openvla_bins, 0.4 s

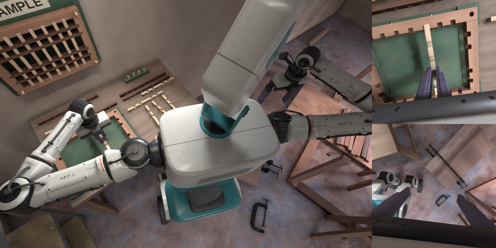R 391 -102 883, -9 47 88, 97 -17 19, 128. L -386 70 899, -8 47 88, 80 -50 34, 11. Base. Camera 1729, 9 -48 -87

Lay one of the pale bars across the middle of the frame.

128 128 128 128 128 128 255 100 146 128 129 126 125 0 128 128 128
